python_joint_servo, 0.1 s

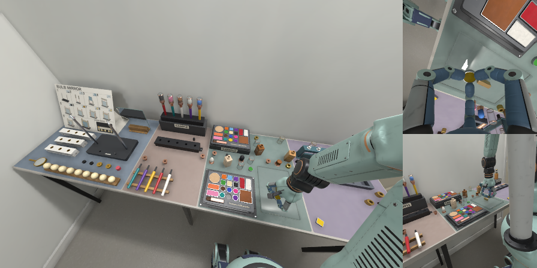R joints 14 17 139 5 18 -17, 294 -79 70, 0 -1 -100, 100 -2 0, 20, tips 0 -19 133, 16 9 133, -15 9 132. Torso joints 284. Base. Camera 49 225 713, 65 12 -75, 18 -98 0
arm.servo_j([0.243, 0.288, 2.421, 0.082, 0.310, -0.303])
arm.gripper.move(0.020)
arm.move_thumb(0.000, -0.019, 0.133)
arm.move_index(0.016, 0.009, 0.133)
arm.move_middle(-0.015, 0.009, 0.132)
torso.move(0.284)
base.move(0.000, 0.000, 0.000)

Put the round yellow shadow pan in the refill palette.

arm.servo_j([0.084, 0.269, 2.456, 0.049, 0.290, -0.116])
arm.gripper.move(0.005)
arm.move_thumb(0.000, -0.016, 0.131)
arm.move_index(0.011, 0.005, 0.130)
arm.move_middle(-0.011, 0.006, 0.130)
